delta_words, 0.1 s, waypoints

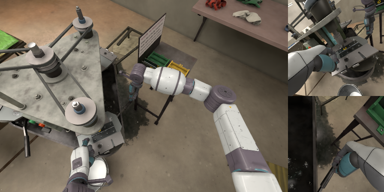R -26 834 423, -26 78 -57, 31 62 72, 0, tips 20 47 152, 31 61 152, 6 60 151. L -207 705 38, -4 100 8, 48 9 -87, 0, tips 45 -96 117, 40 -136 149, 7 -50 80. Base. Camera 1461, 7 88 47, 100 -8 0

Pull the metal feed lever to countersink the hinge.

R up 28 tipaway 0t500504499i501506502m500505502 L down 1 away 1 tipaway 0t500501500i499500500m500500500 B501500500
